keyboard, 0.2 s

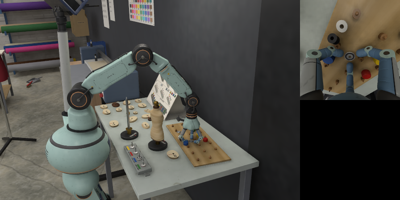R 194 772 1359, 0 100 0, 95 0 30, 35, tips 0 -26 132, 22 12 132, -23 13 132. Base. Camera 782, -2 35 94, 100 5 0

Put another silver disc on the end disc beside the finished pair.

> x9 thumb 0 3 0 index -2 -1 0 middle 2 -1 0
